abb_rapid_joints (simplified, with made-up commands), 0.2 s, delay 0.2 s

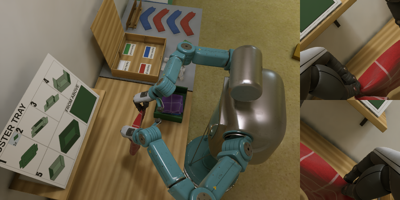R joints 105 -4 -77 82 57 -96 82, 523 105 280, 0 7 -100, 100 0 0, 0, tips 14 44 123, 22 50 126, 2 48 126. L joints 137 62 -116 113 88 -59 46, 525 260 286, -1 -12 -99, -99 14 0, 0, tips 16 -42 123, 22 -48 125, 6 -43 123. Torso joints 254. Base. Camera 344 618 1256, 13 -50 -85, -97 -25 0
T_ROB_R: MoveAbsJ [105.4,-3.7,-77.0,82.2,57.0,-95.7,82.2], v10, fine, tool0;
T_ROB_R: g_MoveTo 0.0;
T_ROB_R: Set_thumb [13.6,44.1,123.5];
T_ROB_R: Set_index [22.2,50.1,125.6];
T_ROB_R: Set_middle [1.9,47.8,126.3];
T_ROB_L: MoveAbsJ [137.5,62.2,-115.6,112.6,88.0,-59.3,46.4], v10, fine, tool0;
T_ROB_L: g_MoveTo 0.0;
T_ROB_L: Set_thumb [15.5,-42.1,123.3];
T_ROB_L: Set_index [21.6,-48.2,125.0];
T_ROB_L: Set_middle [6.3,-43.2,123.3];
Set_torso [253.7];
Set_base [0.0,0.0,0.0];

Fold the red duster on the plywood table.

T_ROB_R: MoveAbsJ [105.5,-3.7,-77.0,82.5,57.0,-95.9,82.4], v40, fine, tool0;
T_ROB_R: Set_thumb [18.5,70.3,110.4];
T_ROB_R: Set_index [18.7,29.6,115.8];
T_ROB_R: Set_middle [4.8,37.3,120.2];
T_ROB_L: MoveAbsJ [137.6,62.5,-115.6,113.0,87.9,-59.3,46.6], v40, fine, tool0;
T_ROB_L: g_MoveTo 0.5;
T_ROB_L: Set_thumb [18.5,-67.5,110.7];
T_ROB_L: Set_index [18.6,-29.5,115.6];
T_ROB_L: Set_middle [4.8,-37.5,119.5];
Set_base [-17.0,5.4,0.0];
